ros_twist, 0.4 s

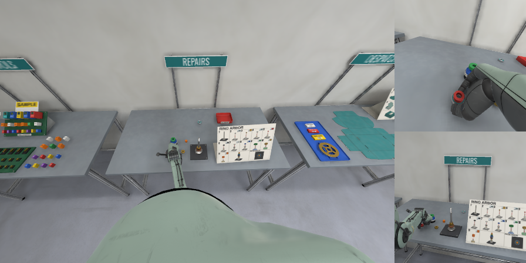R 681 34 20, 21 36 -91, 89 -46 2, 21, tips 20 28 149, 20 82 150, 8 54 75, -14 51 67. Base. Head -18 51. Camera 103 -24 954, 60 -20 -78, -31 -95 0

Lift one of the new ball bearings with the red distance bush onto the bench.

twist: {linear: {x: 0.000, y: 0.000, z: -0.005}, angular: {x: 0.00, y: 0.00, z: 0.03}}
gripper: {position: 0.023}
thumb: {thumb_x: -0.002, thumb_y: -0.032, thumb_z: 0.006}
index: {index_x: -0.003, index_y: 0.031, index_z: 0.006}
middle: {middle_x: 0.000, middle_y: 0.000, middle_z: 0.000}
ring: {ring_x: 0.000, ring_y: 0.000, ring_z: 0.000}
cmd_vel: {linear: {x: 0.000, y: 0.000}, angular: {z: 0.000}}
head: {pan: 0.00, tilt: 0.00}
